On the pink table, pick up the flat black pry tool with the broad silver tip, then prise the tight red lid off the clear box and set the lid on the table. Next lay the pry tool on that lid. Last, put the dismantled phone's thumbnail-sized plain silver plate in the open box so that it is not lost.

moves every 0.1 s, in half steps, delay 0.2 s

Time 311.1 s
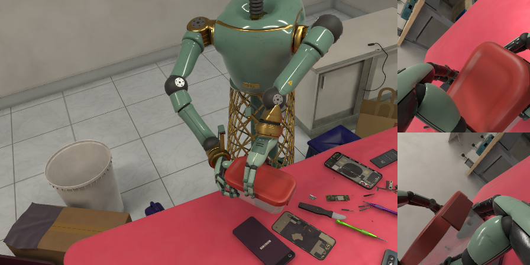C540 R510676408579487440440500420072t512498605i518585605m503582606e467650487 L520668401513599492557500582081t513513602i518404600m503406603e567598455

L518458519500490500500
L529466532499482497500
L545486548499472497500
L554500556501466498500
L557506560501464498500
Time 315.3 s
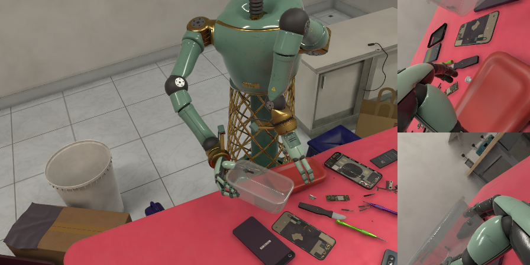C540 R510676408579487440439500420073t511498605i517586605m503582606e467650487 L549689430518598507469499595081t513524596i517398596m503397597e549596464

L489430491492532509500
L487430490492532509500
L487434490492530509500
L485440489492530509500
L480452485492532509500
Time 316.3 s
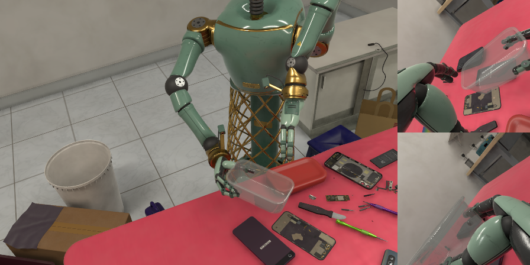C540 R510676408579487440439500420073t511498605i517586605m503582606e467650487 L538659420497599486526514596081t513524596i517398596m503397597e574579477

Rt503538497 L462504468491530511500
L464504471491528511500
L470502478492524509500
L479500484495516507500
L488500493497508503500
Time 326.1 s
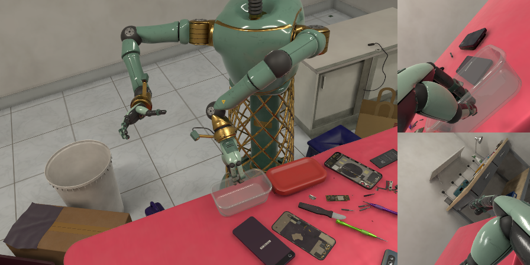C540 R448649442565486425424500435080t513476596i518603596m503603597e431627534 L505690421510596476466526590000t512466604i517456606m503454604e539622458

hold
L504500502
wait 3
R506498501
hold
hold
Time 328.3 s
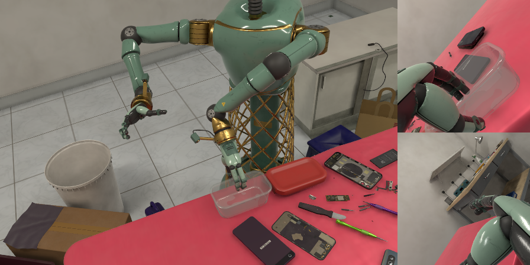C540 R448649442565486425424500435080t513476596i518603596m503603597e431627534 L505692421509596475466526590039t513486605i517435606m503435606e539623458

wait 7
L503488503
L502470505e508488497
L503454508
L506444507502502501500
L523450497504510500500
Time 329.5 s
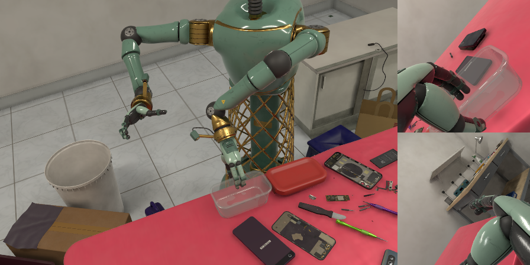C540 R448649442565486425424500435080t513476596i518603596m503603597e431627534 L505688421509596475466526590040t513487605i518434606m504435605e540621458

L551468483507520499500
L571482472509528500500
L580492467511530500500e595474472
L580496467512532498500e602484477
L580498467512532498500
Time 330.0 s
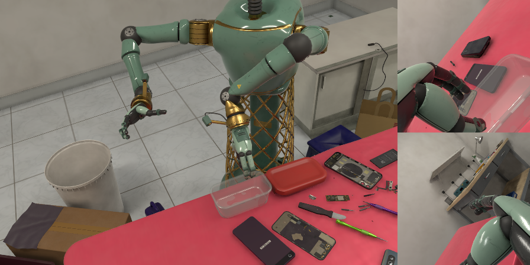C540 R448649442565486425424500435080t513476596i518603596m503603597e431627534 L514678418506598479479522595040t513487605i518434606m504435605e553608454

L580500467512532498500
L582506468511532500500
L584516467511530500500
L588528464512530498500
L586536463510530498500
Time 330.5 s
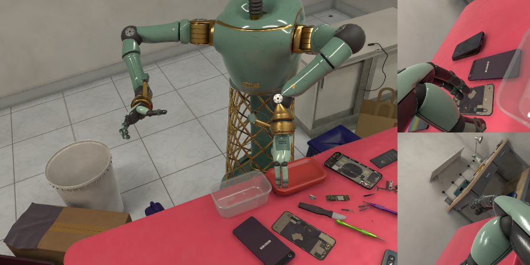C540 R448649442565486425424500435080t513476596i518603596m503603597e431627534 L536678409501599489510511599040t513487605i518434606m504435605e583605452

L582542466509528500500
L571540472509524500500
L554530480505518498500e494510493
L532516486501512498500e496510494
L513504495
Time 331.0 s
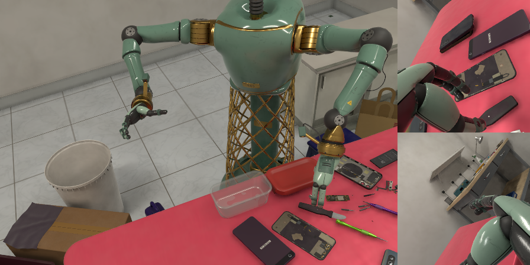C540 R449649442565487425424500435080t513476596i518603596m503603597e431627534 L559688399500600500537500593040t513487605i518434606m504435605e597610454

hold
L500500504
hold
hold
Li500499500
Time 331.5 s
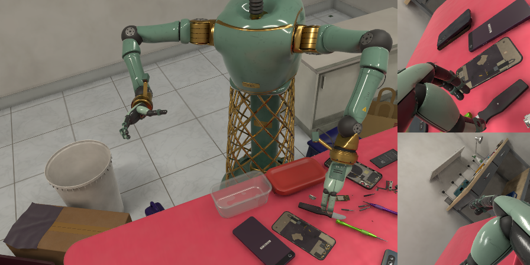C540 R448649442565486425424500435080t513476596i518603596m503603597e431627534 L563690397500600500542500591040t513487605i518434606m504435605e597611453

Lt500505501i499493501m500508496
Lt500514500i497485500m500520484
Lt500519499i496480498m501525469
Lt500518498i496484497m501519467
Lm501508475
hold
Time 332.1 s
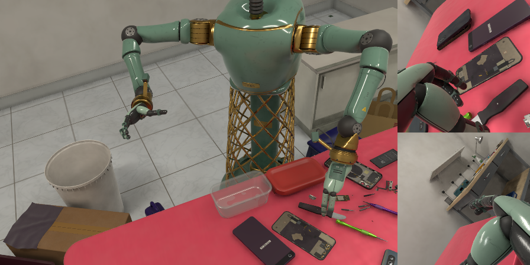C540 R448649442565486425424500435080t513476596i518603596m503603597e431627534 L563690397500600500542499591049t513499605i516420606m504455588e597611453

hold
Lm500500498
L500502504t500492501i500510499
L500508504t500489498i500517490
L498512504499502502500t500488494i500516487
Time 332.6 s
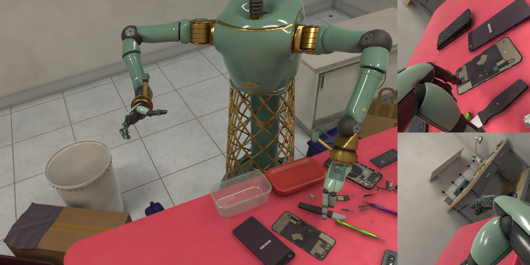C540 R448649442565486425424500435080t513476596i518603596m503603597e431627534 L563690397500600500542499591060t513510603i513412604m505463563e597611453

L498512504499504502500t500488487i500511489
L500510504t500489489i501510496
L499512506500502500500t500489492i501509499
L499512506500502500500t500490497i500505500
L500510504500502500500t500497499i500504499
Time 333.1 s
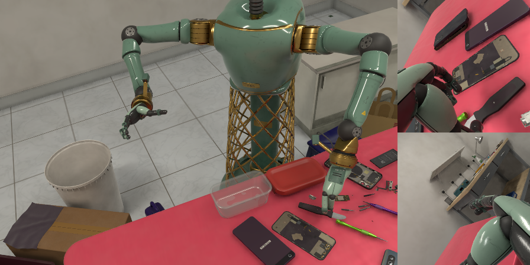C540 R448649442565487425424500435080t513476596i518603596m503603597e431627534 L563693397500600500543500590028t513490592i514436592m505463563e597613452

L500510504500502500500t500493498i501509497m500500498
L500512504t500498500i500501500m500501500
L498512506500502500500t501498500i500498501
L498512506m500500501
L500510504
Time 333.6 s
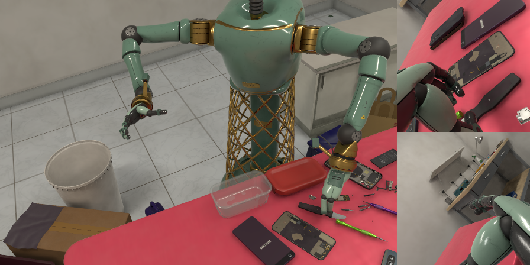C540 R448649442565486425424500435080t513476596i518603596m503603597e431627534 L563696397500600501545499589015t513481590i514443591m505464562e596615452

L502512505
L500512504
L500510504
L500514504
L498518504
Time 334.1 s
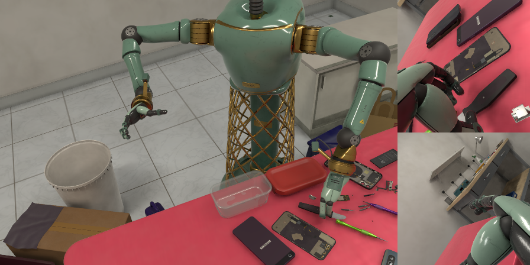C540 R448649442565487425424500435080t513476596i518603596m503603597e431627534 L562699397500600501545499589017t514481590i514440591m505463563e597618451

L500520504
L502518505
L500510504
L500504504
hold
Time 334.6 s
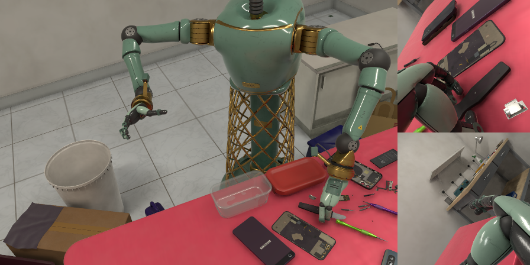C540 R448649442565487425424500435080t513476596i518603596m503603597e431627534 L562703397500600501545499589017t514481590i514440591m505463563e598622450

hold
Lt500495500i500504500
hold
Li500504501
Li500504501
Lt500498500i500504501
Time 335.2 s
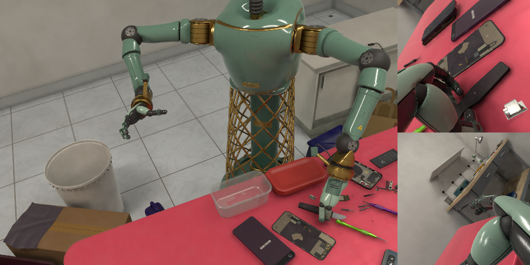C540 R448649442565486425424500435080t513476596i518603596m503603597e431627534 L562704397500600501545500589012t514478590i514443591m505463563e598623450

Lt500499499i500503499
Lt501491496i502509495m500500498
Lt502484492i503516491m500500497
Lt502482491i503516490
Lt502481490i502518490m500500497
Lt502480490i499518490
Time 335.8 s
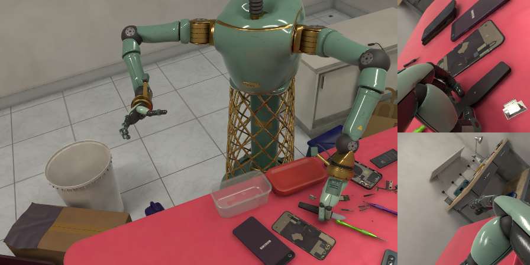C540 R448649442565486425424500435080t513476596i518603596m503603597e431627534 L562704397500600501545500589009t515476590i517446591m505463561e598623450

Lm500500497
L501502503
Li503519489m500500497
L501496503
L501482503
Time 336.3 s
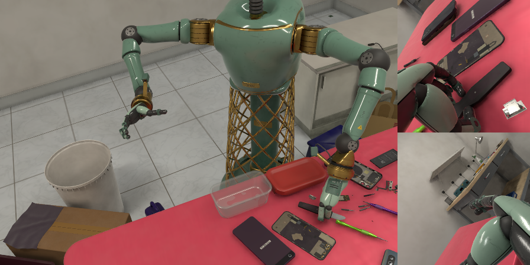C540 R448649442565486425424500435080t513476596i518603596m503603597e431627534 L562704398500600501545500589008t514475590i516446591m505463557e598623450

L501466503m501499498
L500452504
L495446515499494502500
L490450533499486502500
L486468548501476503500
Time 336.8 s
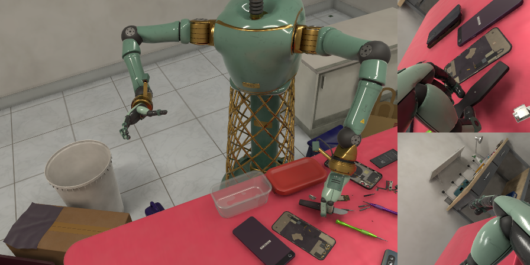C540 R449649442565487425424500435080t513476596i518603596m503603597e431627534 L563697397500600501546500589009t515476591i515446591m506462553e596616451

L482486557500468504500
L480498561499464506500
L479502563501464507500
L479502563501464507500
L479500563500464504500
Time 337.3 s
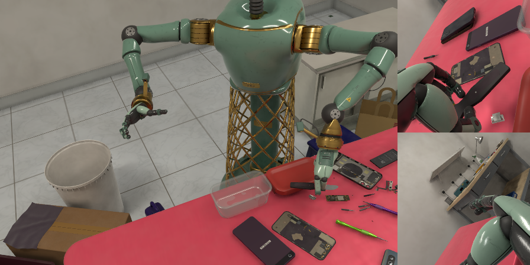C540 R449649442565486425424500435080t513476596i518603596m503603597e431627534 L558689410496600499523502597009t515476591i515446591m506462553e606615457

L480502561500466504500
L483506560501466507500
L486518548502472505500
L492536529501484503500
L498540514502494501500
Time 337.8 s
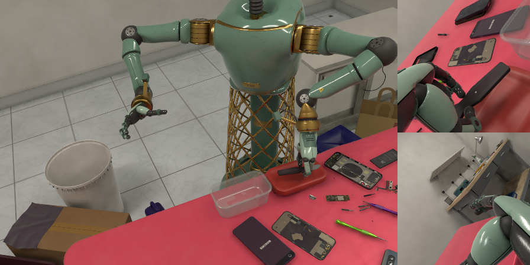C540 R448649442565486425424500435080t513476596i518603596m503603597e431627534 L552690426491600497489502599009t515476591i515446591m506462553e601617453

L502532505502498501500
L502520501
hold
hold
hold
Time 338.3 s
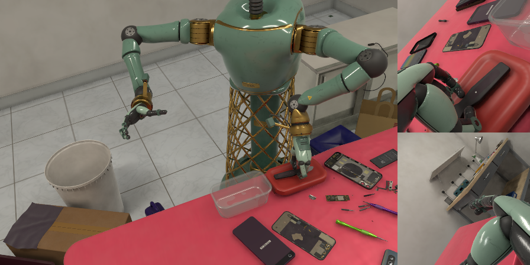C540 R448649442565487425424500435080t513476596i518603596m503603597e431627534 L551698430490599497481501598009t515476591i515446591m506462553e595622450

hold
hold
L504500500
hold
L503500499
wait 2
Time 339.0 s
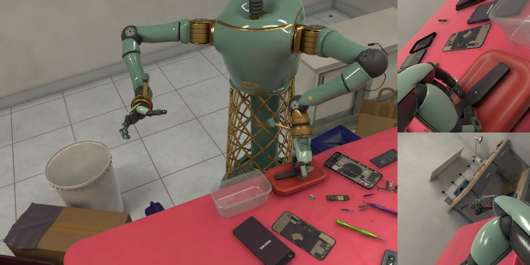C540 R448649442565486425424500435080t513476596i518603596m503603597e431627534 L551698430490599497481501598009t515476591i515446591m506462553e596622450

L501502503t501485493i503515492
L501504503t500495498i501506498
Lt500501500i500499500
L502498501t500502500i500498500
L502480501t500504501i500496500
L502462501500502500500t499505501i499496500
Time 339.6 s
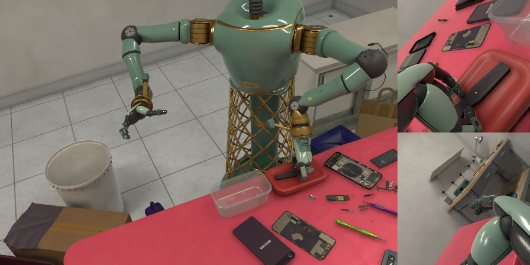C540 R448649442565486425424500435080t513476596i518603596m503603597e431627534 L551699430490599497481501598010t515476591i515446592m506462553e596622450

L505460493498514499500t499504500i499495500m500501504
L509470484499526497500t499502499m500501506
L511484479499530497500m499501506
L514492478497532497500m499500505
L514494478497534497500
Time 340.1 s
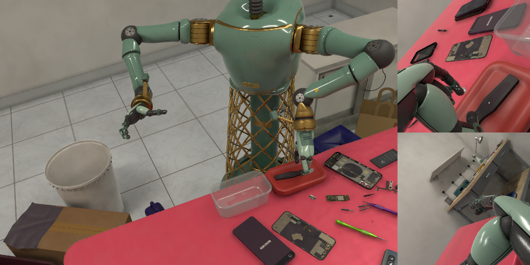C540 R448649442565486425424500435080t513476596i518603596m503603597e431627534 L552691428490600498491502600018t514482591i514440592m506463557e601617453

L512496477497536497500m500500502
L512498477497534497500
L511500479497534497500m500500501
L511500479497534497500
L512502477499534497500
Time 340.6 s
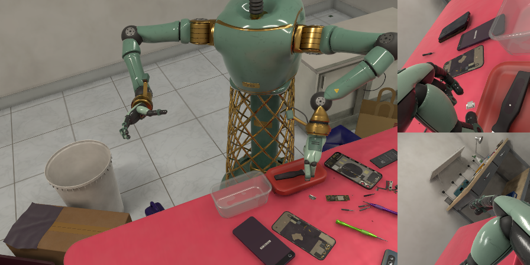C540 R448649442565486425424500435080t513476596i518603596m503603597e431627534 L555689421493600498524503597018t514482591i514439592m505464562e609617459

L511504479499534497500
L511504479497534497500
L511504479497534497500
L511504481497532497500
L509502484497526497500
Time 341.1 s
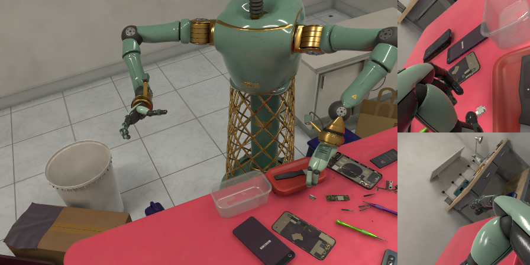C540 R448649442565487425424500435080t513476596i518603596m503603597e431627534 L558690415495600499555503584018t514482591i514439592m505464562e609613459

L507500490498520499500
L504500495
L502500501500502500500
hold
hold
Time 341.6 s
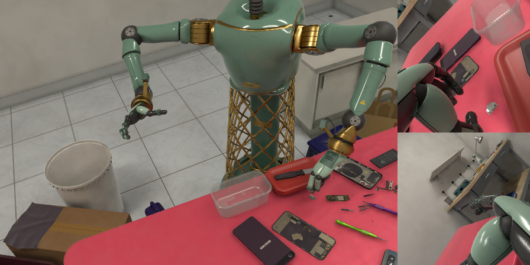C540 R448649442564486425424500435080t513476596i518603596m503603597e431627534 L560691410497600498572504570018t514482591i514439592m505464562e600607456

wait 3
L500500504
hold
hold
L499500502
hold
